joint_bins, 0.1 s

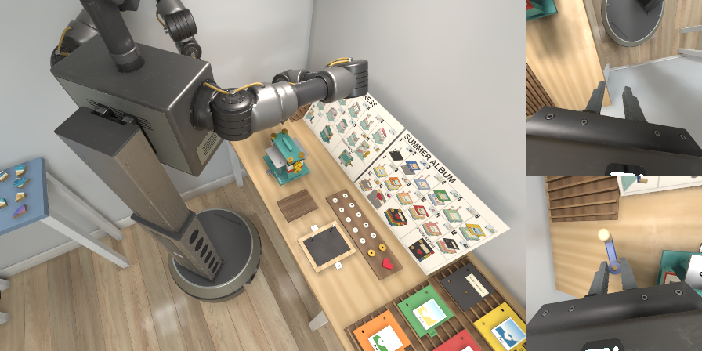R joints 83 39 -116 123 -49 -45 7, 475 -209 135, 44 14 -88, -35 -88 -32, 21. L joints 115 1 -114 134 -56 3 -115, 330 60 277, 0 0 -100, -44 90 0, 32. Torso joints 854. Base. Camera -341 -548 1027, 48 26 -84, 42 -91 -4

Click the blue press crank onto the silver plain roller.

120 151 131 130 154 135 117 0 125 127 126 127 128 124 128 74 133 128 128 128
